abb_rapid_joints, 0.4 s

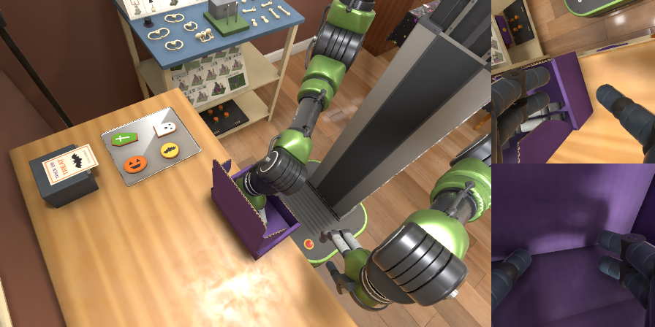R joints -32 7 77 -29 -81 -57, 507 8 813, 25 31 -92, -19 94 27, 57, tips 0 -46 147, 12 29 147, -12 29 146. L joints 2 -2 110 -8 -104 -118, 418 179 941, -22 -48 -85, 35 77 -53, 40, tips 0 29 146, 12 -28 147, -12 -28 147. Torso joints 734. Base. Camera 680 145 1486, -36 -37 -86, -82 56 11
T_ROB_R: MoveAbsJ [-32.2,7.5,76.8,-29.0,-81.0,-57.1], vmax, fine, tool0;
T_ROB_R: g_MoveTo 57.4;
T_ROB_R: Set_thumb [0.0,-45.8,146.6];
T_ROB_R: Set_index [11.5,28.8,147.0];
T_ROB_R: Set_middle [-11.5,28.6,146.4];
T_ROB_L: MoveAbsJ [1.6,-2.0,109.8,-7.6,-104.1,-118.1], vmax, fine, tool0;
T_ROB_L: g_MoveTo 39.9;
T_ROB_L: Set_thumb [0.0,28.9,145.7];
T_ROB_L: Set_index [11.5,-28.3,147.1];
T_ROB_L: Set_middle [-11.5,-28.1,146.7];
Set_torso [733.7];
Set_base [0.0,0.0,0.0];

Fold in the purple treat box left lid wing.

T_ROB_R: MoveAbsJ [-29.3,13.0,69.0,-28.7,-77.0,-58.7], vmax, fine, tool0;
T_ROB_R: g_MoveTo 43.7;
T_ROB_R: Set_thumb [0.0,-33.3,145.8];
T_ROB_R: Set_index [11.5,24.7,146.0];
T_ROB_R: Set_middle [-11.5,24.4,145.9];
T_ROB_L: g_MoveTo 40.3;
T_ROB_L: Set_thumb [0.0,28.3,146.0];
T_ROB_L: Set_index [11.5,-28.4,147.0];
T_ROB_L: Set_middle [-11.5,-28.2,146.6];
Set_base [0.0,0.1,0.0];
